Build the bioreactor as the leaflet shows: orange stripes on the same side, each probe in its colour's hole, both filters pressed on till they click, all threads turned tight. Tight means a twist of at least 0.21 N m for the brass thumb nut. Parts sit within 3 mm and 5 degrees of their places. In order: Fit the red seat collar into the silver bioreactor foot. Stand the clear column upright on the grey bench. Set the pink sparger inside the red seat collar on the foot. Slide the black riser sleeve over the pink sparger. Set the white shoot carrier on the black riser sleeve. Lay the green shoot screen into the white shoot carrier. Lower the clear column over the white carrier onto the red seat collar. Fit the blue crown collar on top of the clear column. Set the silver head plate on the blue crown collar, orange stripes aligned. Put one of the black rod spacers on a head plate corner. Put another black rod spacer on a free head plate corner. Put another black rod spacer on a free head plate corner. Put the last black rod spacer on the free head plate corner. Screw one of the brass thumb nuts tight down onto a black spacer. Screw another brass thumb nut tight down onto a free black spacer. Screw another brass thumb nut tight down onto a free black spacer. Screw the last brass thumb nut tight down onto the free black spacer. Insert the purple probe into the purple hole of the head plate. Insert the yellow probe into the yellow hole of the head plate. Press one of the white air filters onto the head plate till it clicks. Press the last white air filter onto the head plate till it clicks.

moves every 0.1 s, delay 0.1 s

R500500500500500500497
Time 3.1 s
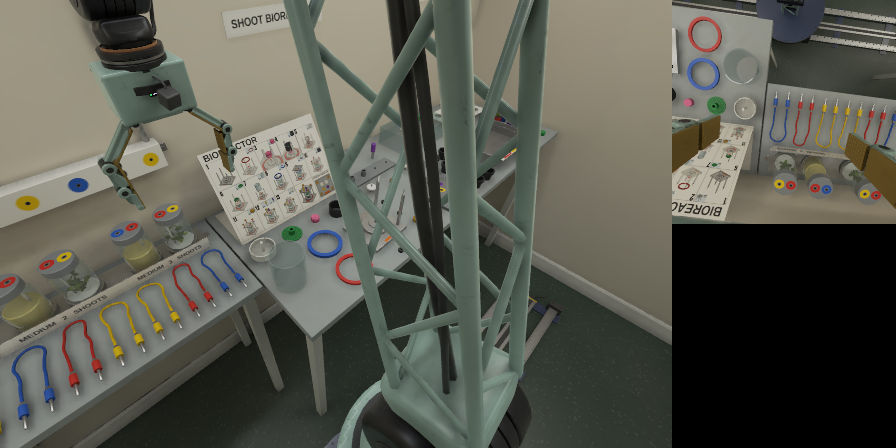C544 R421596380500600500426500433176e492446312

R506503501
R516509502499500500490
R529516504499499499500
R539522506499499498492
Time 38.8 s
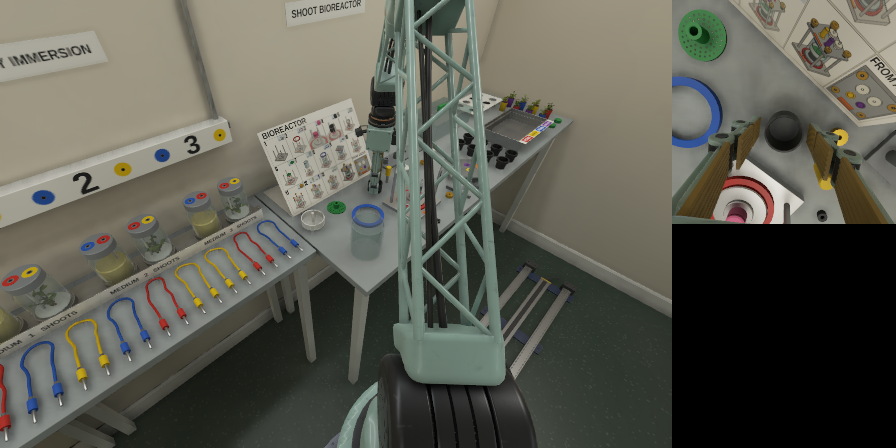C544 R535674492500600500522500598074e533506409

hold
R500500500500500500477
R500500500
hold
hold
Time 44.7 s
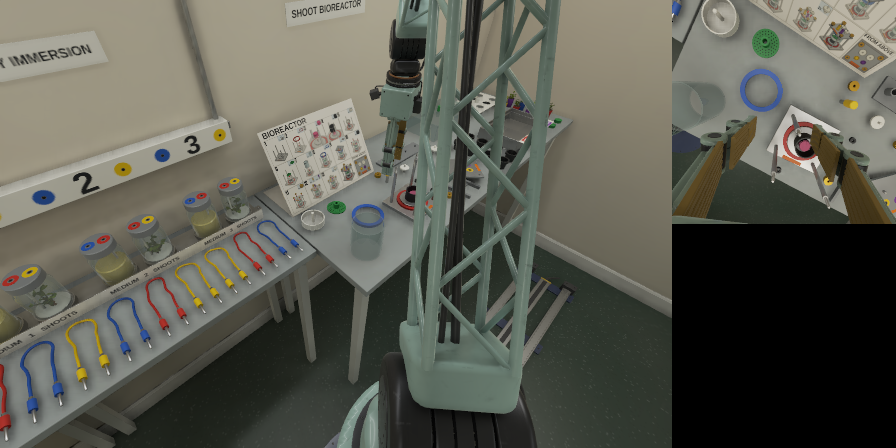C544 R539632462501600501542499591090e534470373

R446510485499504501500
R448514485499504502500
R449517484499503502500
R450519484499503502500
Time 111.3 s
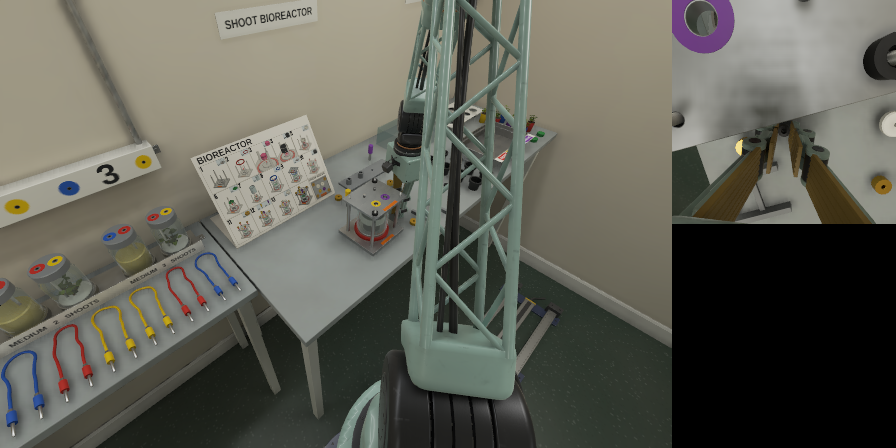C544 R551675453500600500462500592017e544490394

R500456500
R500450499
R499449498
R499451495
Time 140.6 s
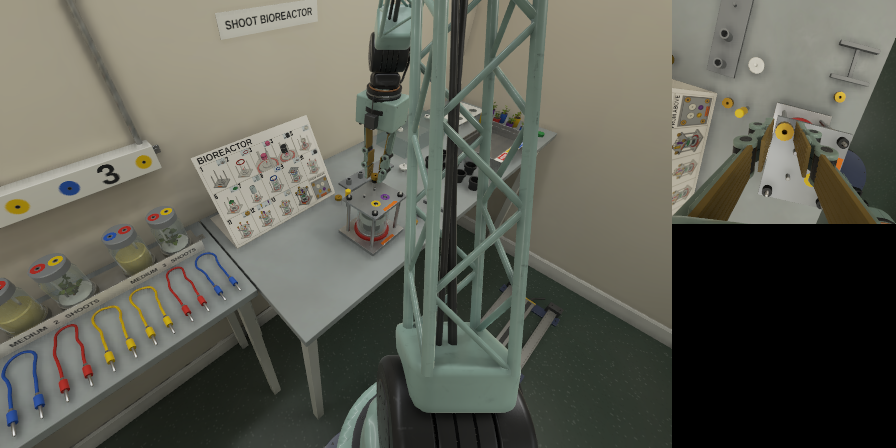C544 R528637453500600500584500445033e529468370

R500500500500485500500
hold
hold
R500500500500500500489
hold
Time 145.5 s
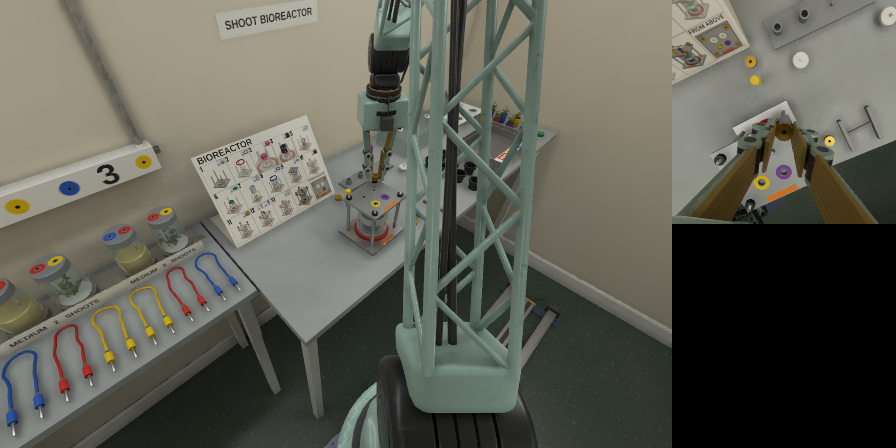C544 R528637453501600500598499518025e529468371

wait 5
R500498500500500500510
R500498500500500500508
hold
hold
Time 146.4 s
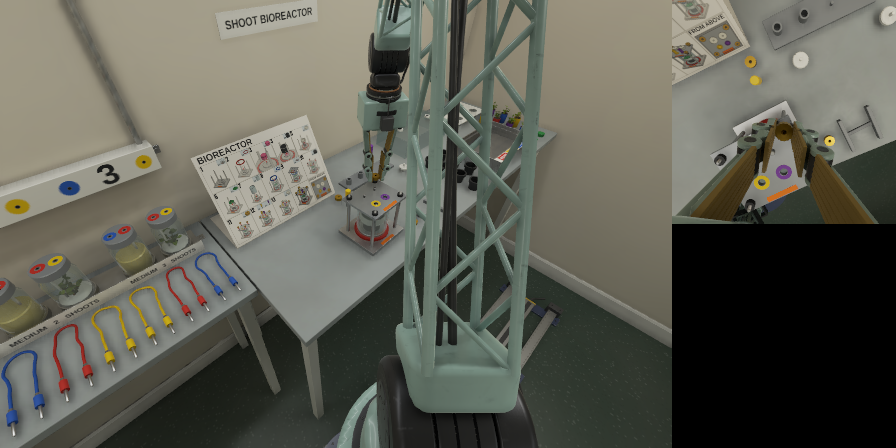C544 R528637453501600500598499518029e529468371

hold
hold
R500501500500491500500
R500500500500475500500
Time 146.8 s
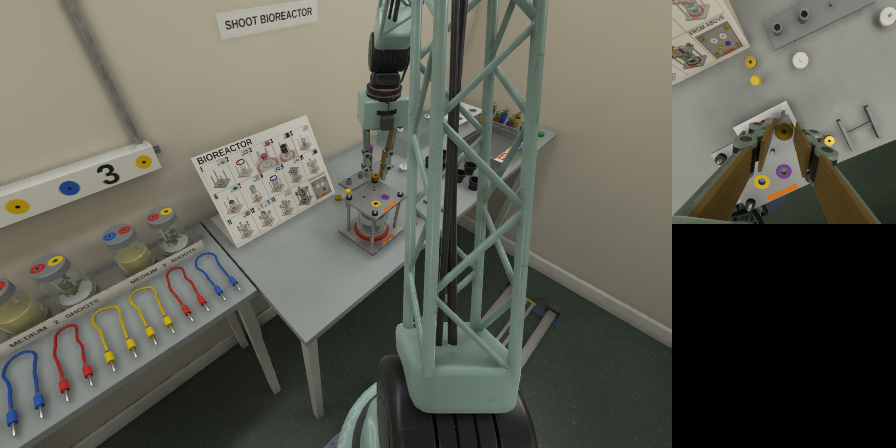C544 R528637453501600500598499519033e529468370

R500500500500464500500
R500500500500460500500
R500500500500460500500
R500500500500460500500
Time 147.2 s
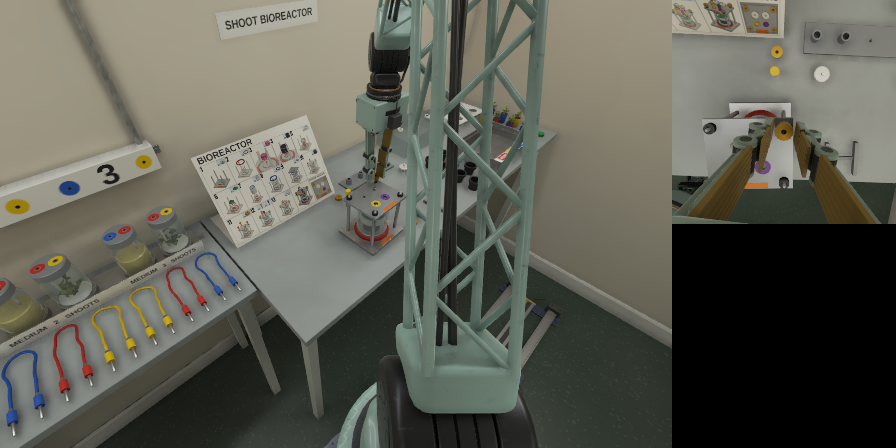C544 R528637453501600500575499566033e529468370

R500500500500460500500
R500500500499460500500
R500500500499460500500
R500500500500460500500
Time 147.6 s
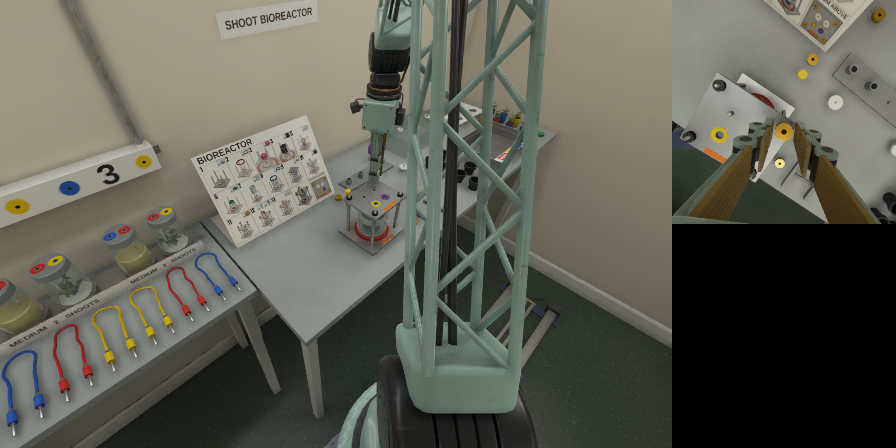C544 R528637453500600500524500597033e529468370

R500500500500460500500
R500500500500460500500
R500501500500460500500
R500500500500460500500
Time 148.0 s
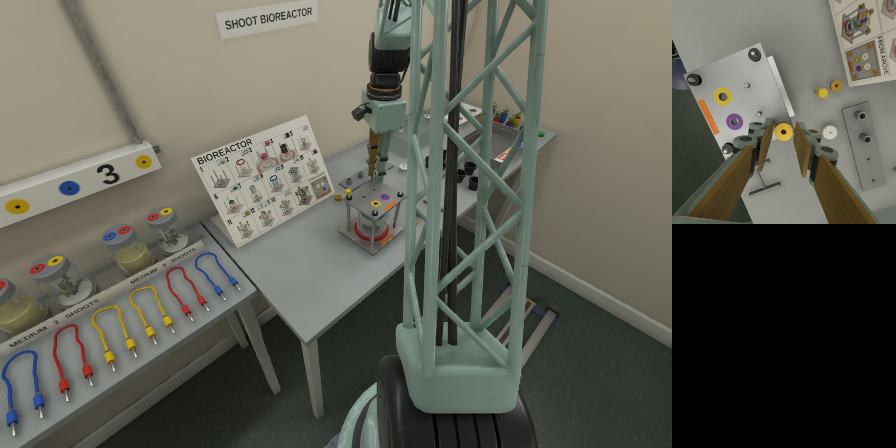C544 R528637453500600500464500593033e529468370

R500500500500460500500
R500500500500460500500
R500500500500460500500
R500500500499460500500
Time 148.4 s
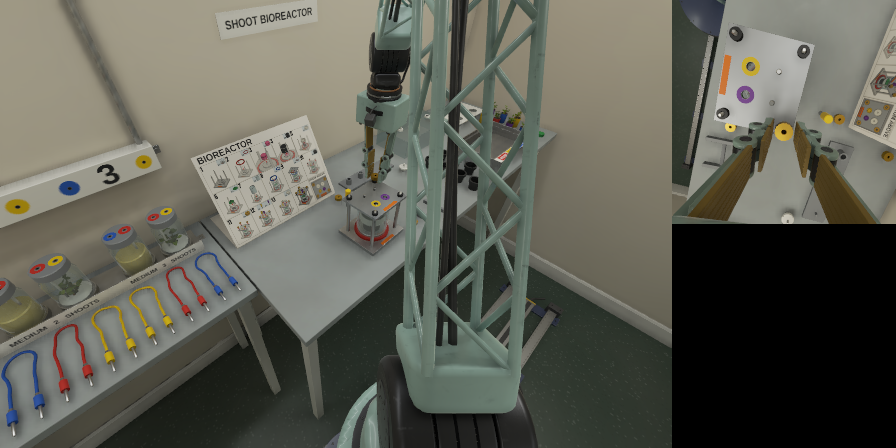C544 R528637453500600500417500556033e529468370

R500500500499460500500
R500500500500460500500
R500500500500461500500
R500500500500460500500
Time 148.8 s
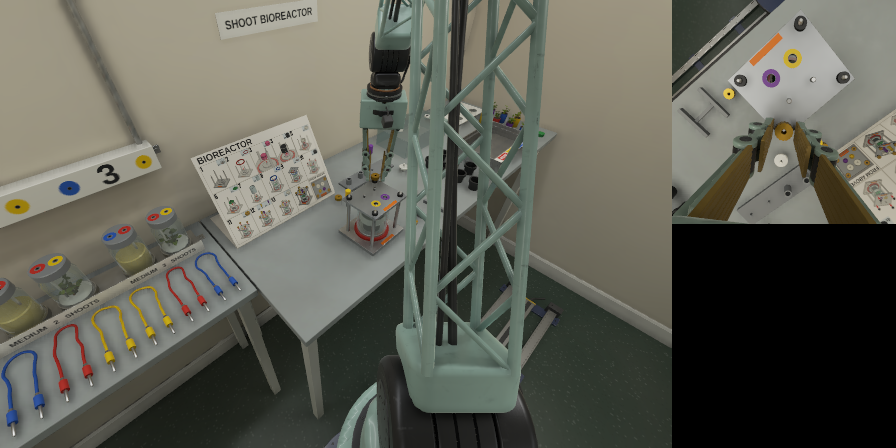C544 R528637453500600500400500499033e529468371

R500500500500460500500
R500500500500460500500
R500500500500460500500
R500500500500460500500
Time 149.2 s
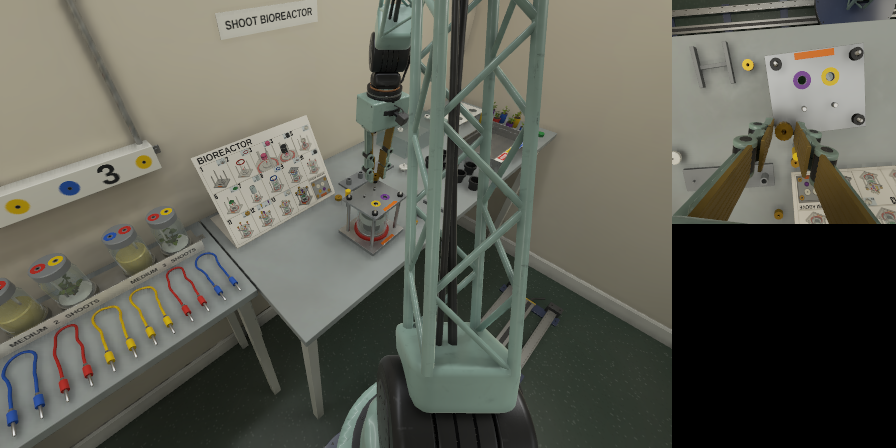C544 R528637453500600500418500443033e529468371

R500499499500460500500
R500500500500460500500
R500501500500460500500
R500500500500460500500
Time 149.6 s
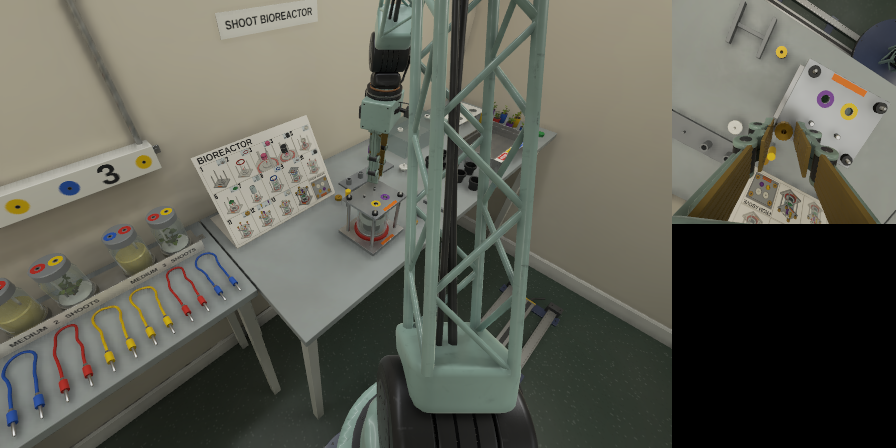C544 R528637453500600500465500406033e529468370

R500500500500460500500
R500500500500461500500
R500500500500460500500
R500500500500460500500
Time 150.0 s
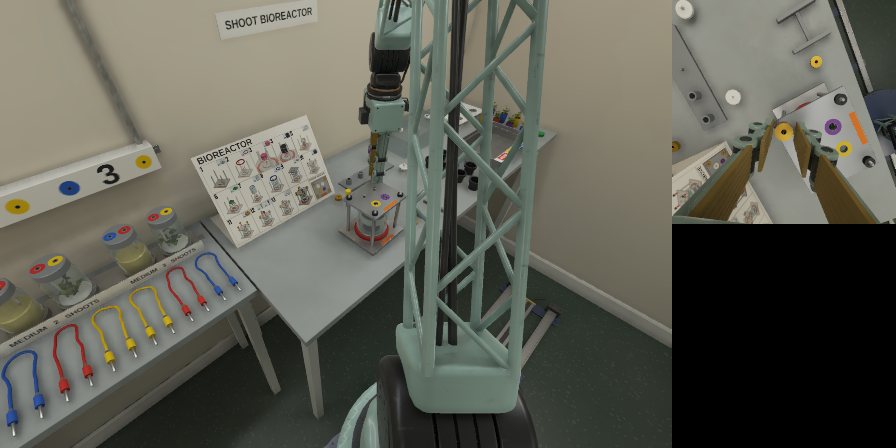C544 R528637453500600500524500403033e529468370

R500500500500460500500
R500500500500460500500
R500500500500464500500
R500500500500479500500
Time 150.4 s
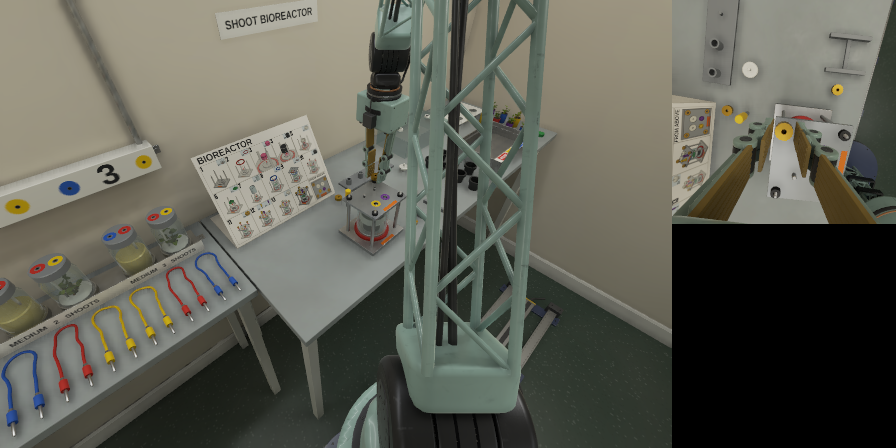C544 R528637453500600500575500434033e529468370

hold
hold
R500500500500500500489
hold
hold
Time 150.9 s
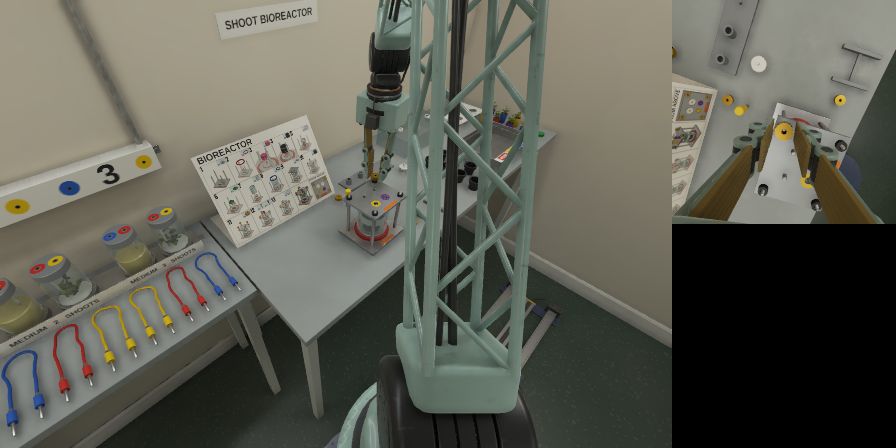C544 R528637453500600500583500444033e529468370

hold
R500500500500504500500
R500500500500519500500
R500500500500533500500
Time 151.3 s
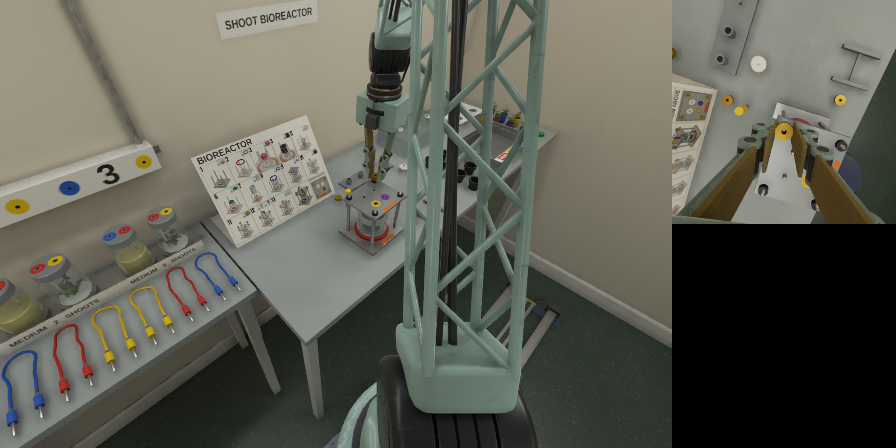C544 R528637453500600500581500442025e529468370

R500500500500539500500
R500500500500540500500
R500500500500540500500
R500500500500540500500
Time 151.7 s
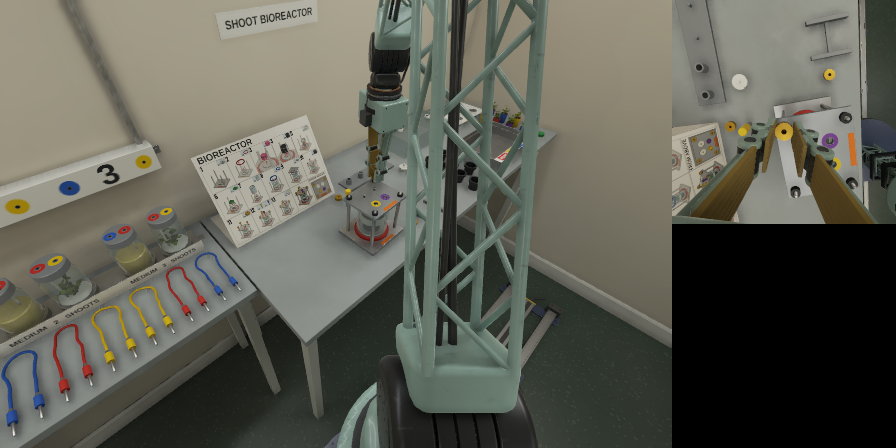C544 R528637453500600500540500408025e529468370

R500500500500540500500
R500500500500540500500
R500500500500540500500
R500500500500540500500
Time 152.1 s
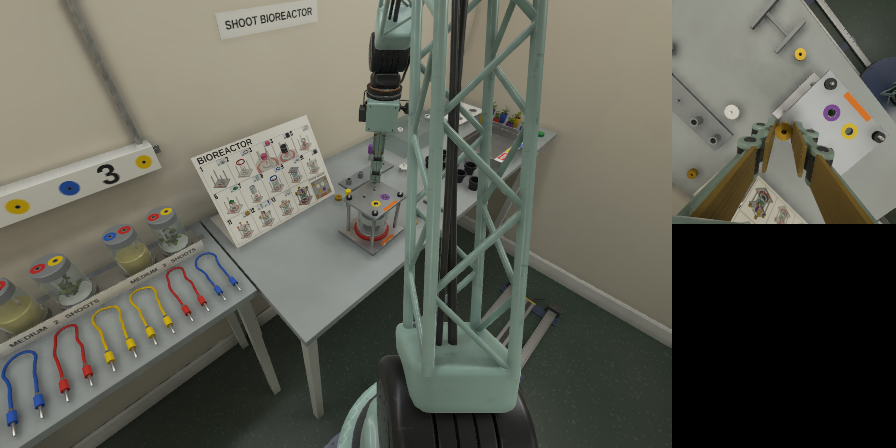C544 R528637453500600500481500402025e529468371

R500500500500540500500
R500500500500540500500
R500500500500540500500
R500500500500540500500
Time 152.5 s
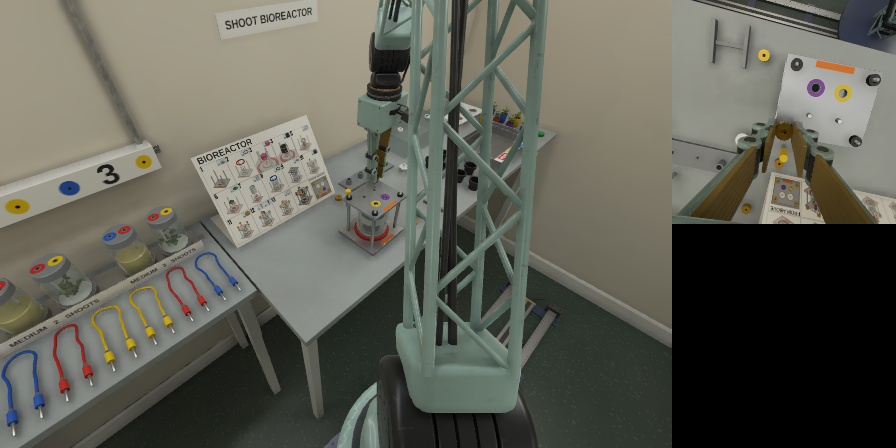C544 R528637453500600500428500430025e529468371

R500500500500540500500
R500500500500540500500
R500500500500540500500
R500500500500540500500
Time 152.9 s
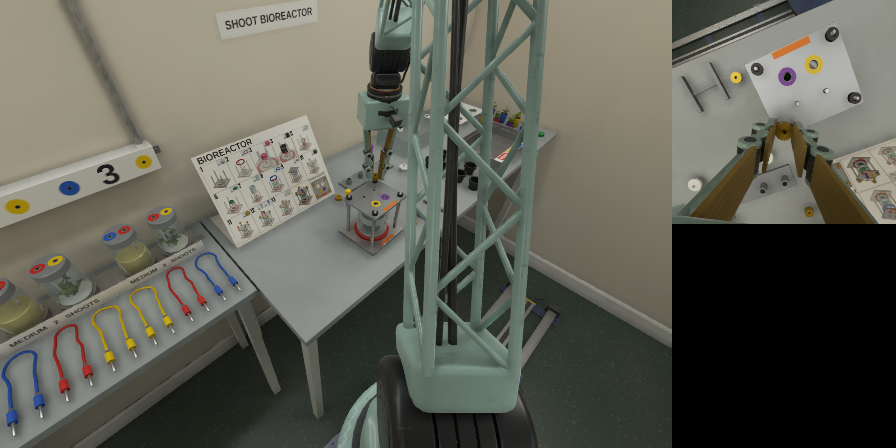C544 R528637453500600500401500484025e529468371

R500500500500540500500
R500500500500540500500
R500500500500540500500
R499500500500540500500
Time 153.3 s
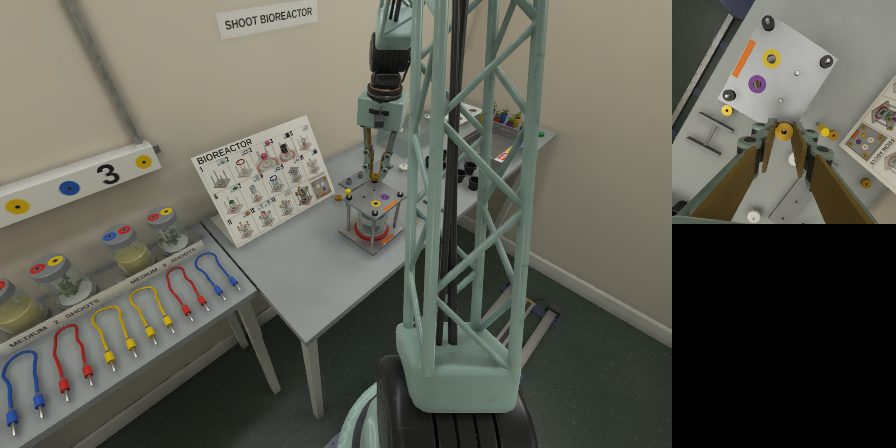C544 R528637453500600500409500543025e529468371

R499500500500540500500
R499500500500540500500
R500500500500540500500
R499500500500540500500
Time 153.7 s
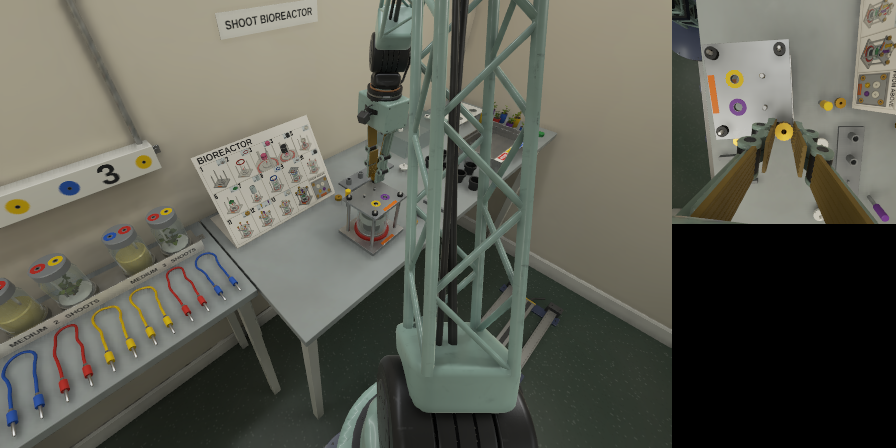C544 R528637453500600500450500587025e529468371

R499500500500540500500
R499500500500540500500
R499500500500540500500
R499500500500540500500
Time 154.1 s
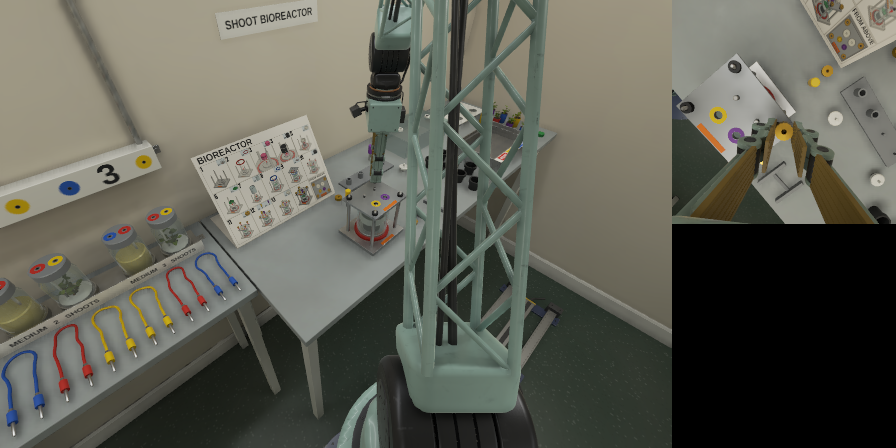C544 R528637453500600500508500600025e529468371

R499500500500540500500
R500500500500540500500
R500500500501540500500
R499500500501540500500
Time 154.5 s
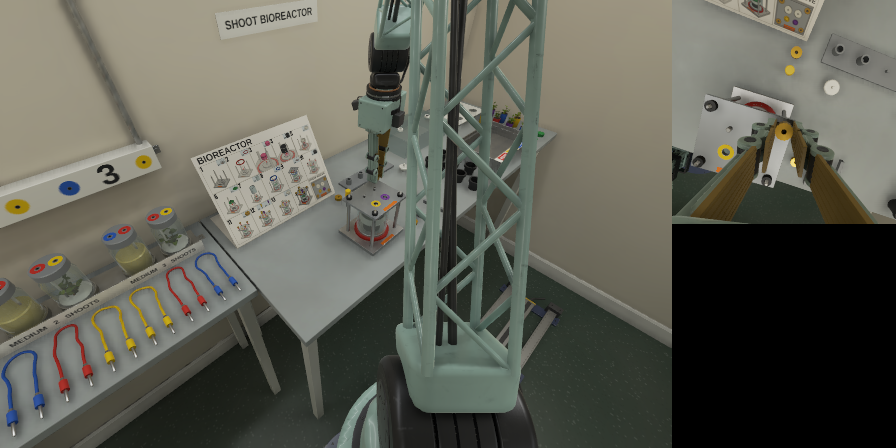C544 R528637453501600500563500577025e529468371

R499500500500540500500
R499500500500539500500
R500500500500528500500
R500500500501512501500
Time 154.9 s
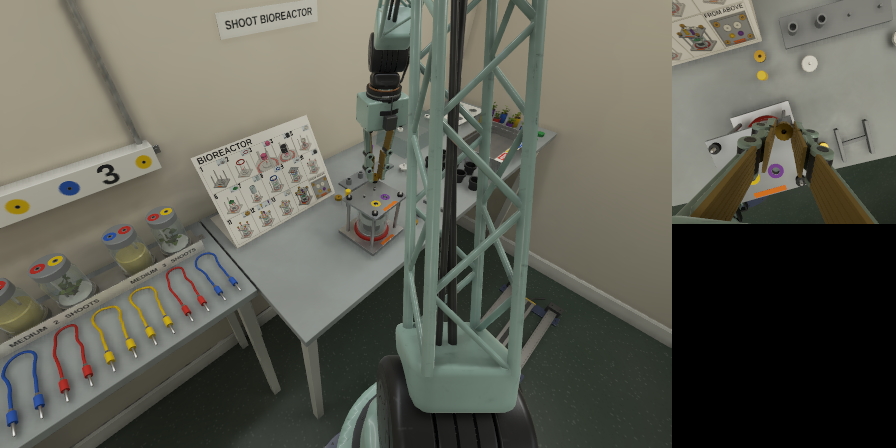C544 R528637453501600500596499528025e528468371

hold
R500500500500500500500
hold
hold
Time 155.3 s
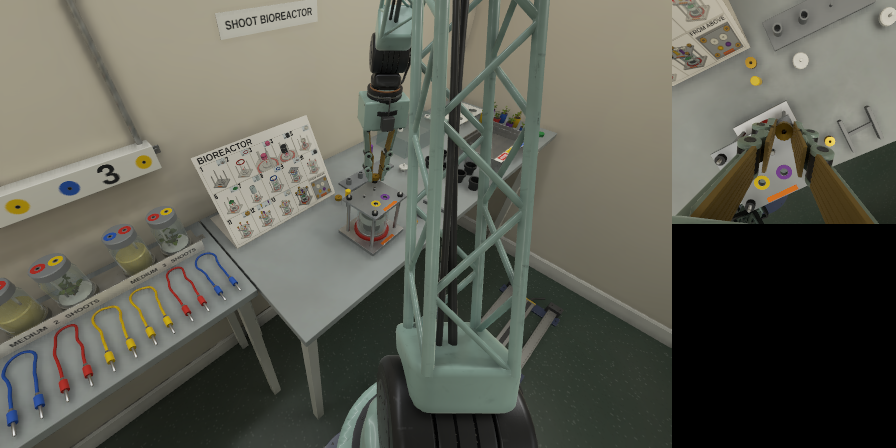C544 R528637453500600500598500518025e529468370

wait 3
R500501500
hold
hold
R500501500500500500510
R500501500500500500508
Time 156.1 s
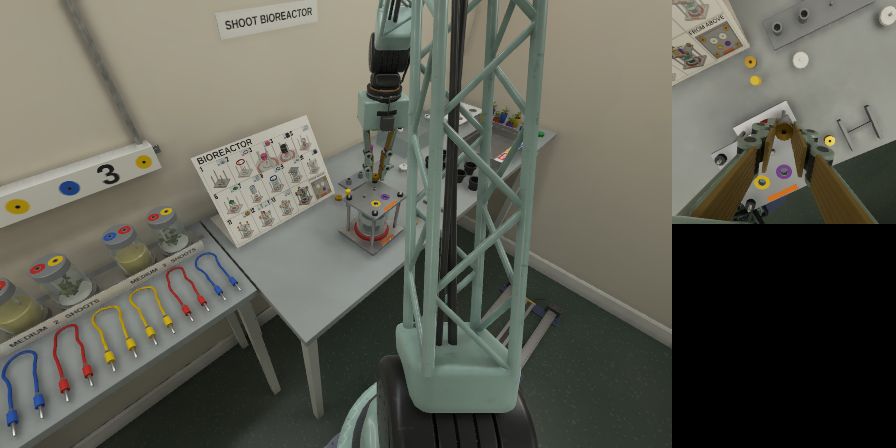C544 R528637453500600500598500518025e529468371

hold
hold
R500500500500495500500
R500500500500480500500
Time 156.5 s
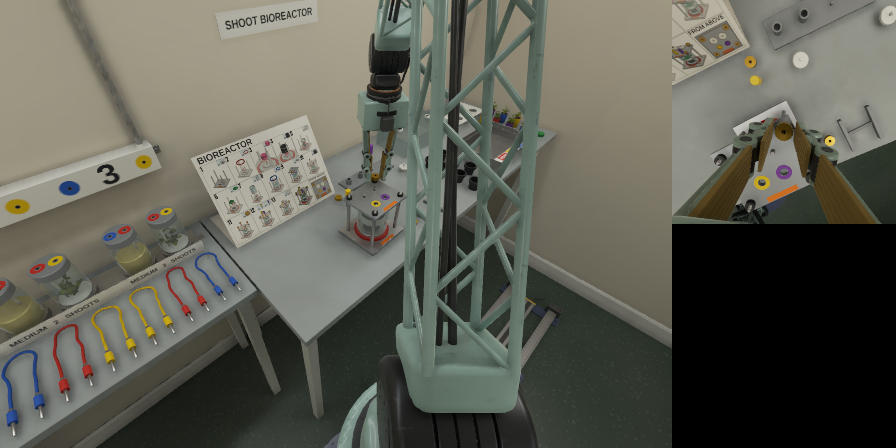C544 R528637453500600500598500518033e529468371

R500500500500466500500
R500500500500460500500
R500500500500460500500
R500500500500460500500
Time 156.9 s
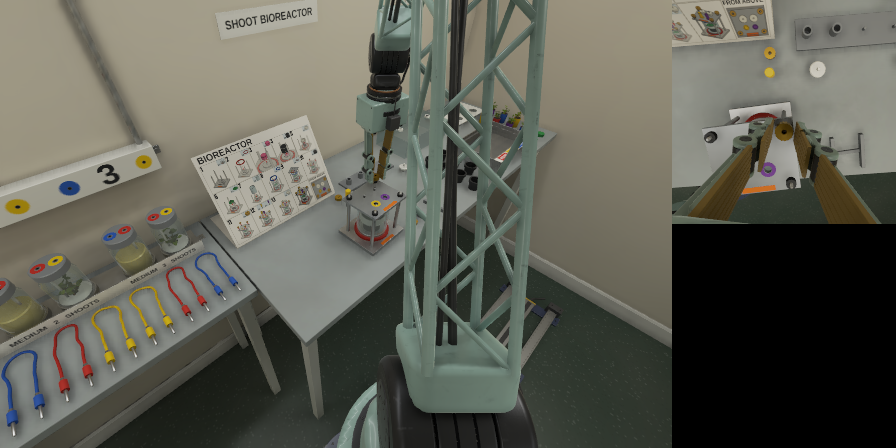C544 R528637453500600500582500557033e529468371

R500500500500460500500
R500500500500460500500
R500500500500460500500
R500500500500460500500
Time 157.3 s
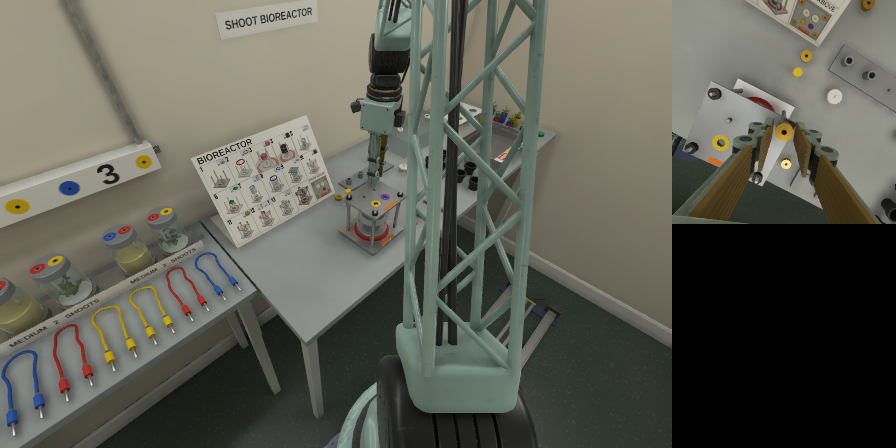C544 R528637453500600500535500594033e529468370

R500500500499460500500
R500500500499460500500
R500500501500460500500
R500500500500460500500
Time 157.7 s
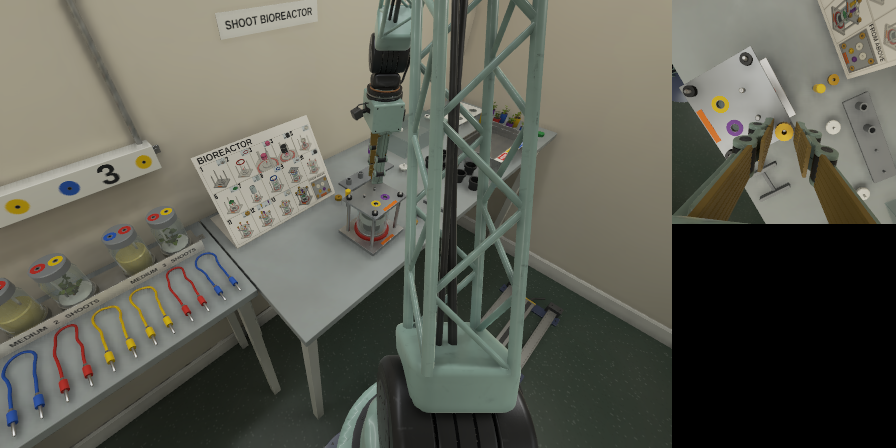C544 R528637453500600500476500597034e529468371

R500500500500460500500
R500500500500461500500
R500500500500461500500
R500500500500460500500
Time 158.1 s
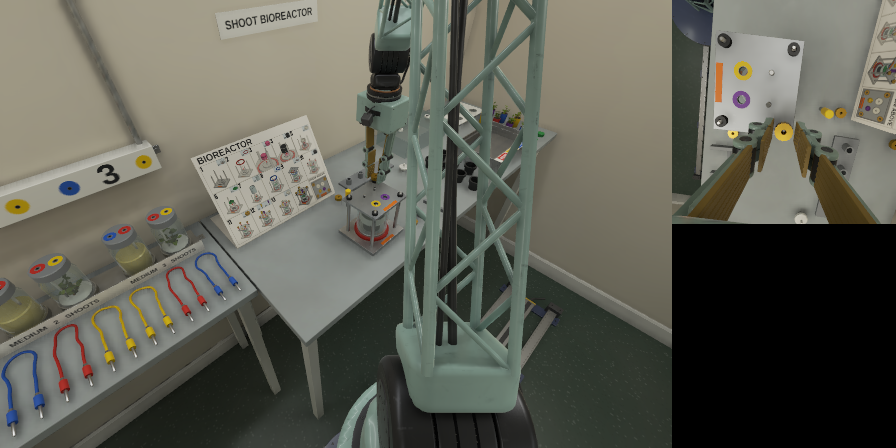C544 R528637453500600500425500566033e529468371

R500500500500460500500
R500500500500460500500
R500500500500460500500
R500500500500460500500
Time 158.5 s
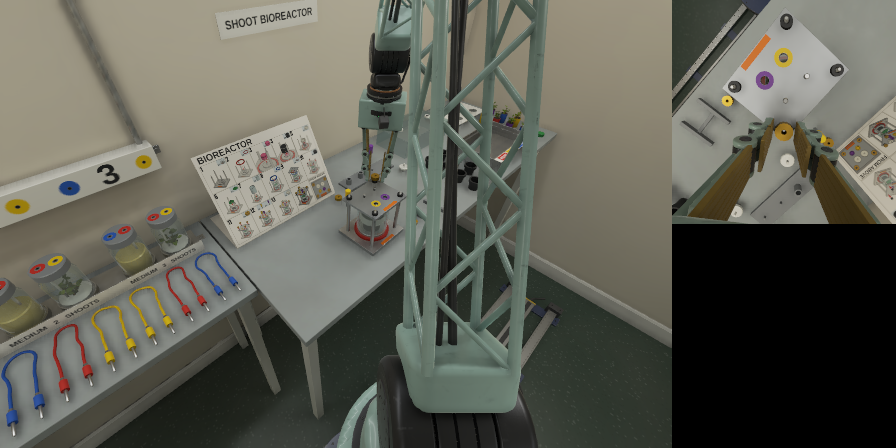C544 R528637453500600500401500512033e529468371

R500500500500460500500
R500500500500460500500
R500500500500460500500
R500500500500460500500
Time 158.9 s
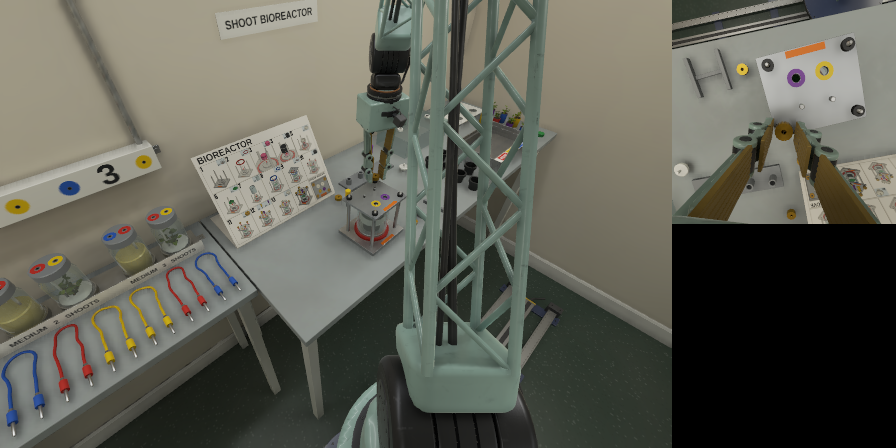C544 R528637453500600500412500453033e529468371

R500500500500460500500
R500500500500460500500
R500500500500460500500
R500500500500461500500
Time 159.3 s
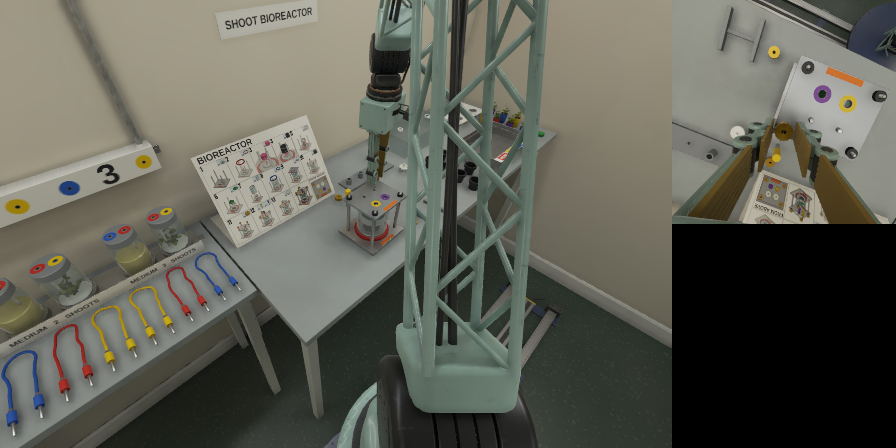C544 R528637453500600500454500411033e529468371

R500500500500461500500
R500500500500460500500
R500500500500460500500
R500500500500460500500
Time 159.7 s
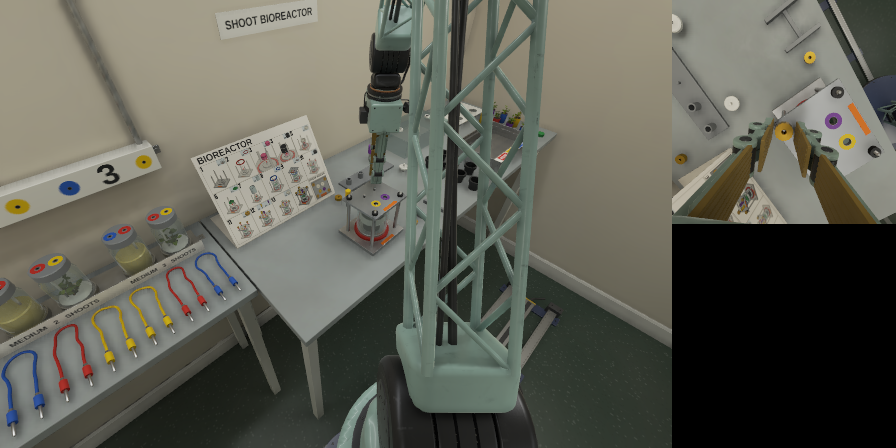C544 R528637453500600500512500401033e529468371

R500500500500460500500
R500500500500460500500
R500500500500461500500
R500500500500474500500
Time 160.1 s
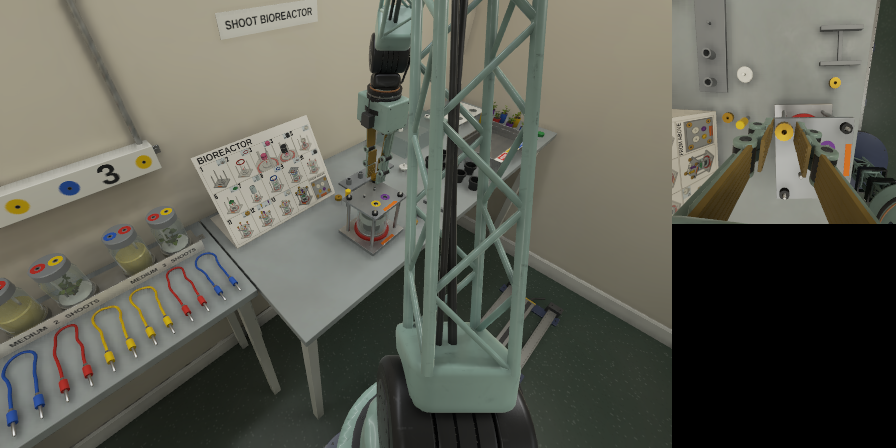C544 R528637453500600500567500425033e529468371

R500500500500490500500
hold
R500500500500500500489
hold
hold
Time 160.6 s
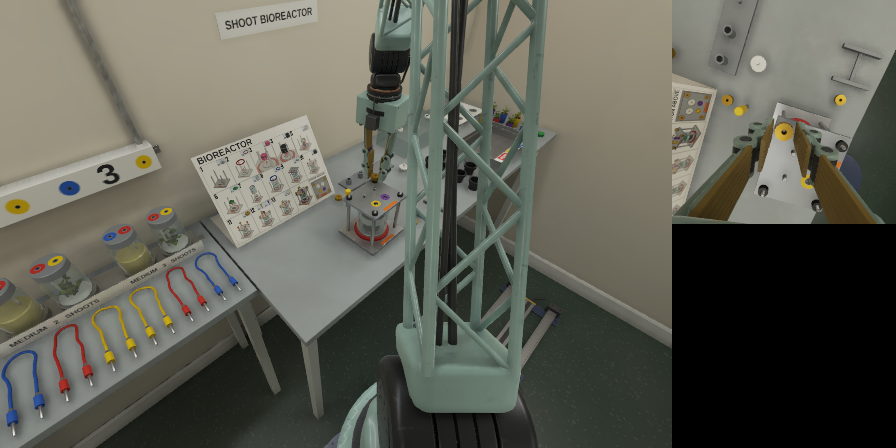C544 R528637453500600500582500443034e529468371

hold
R500500500500501500500
R500500500500514500500
R500500500500530500500
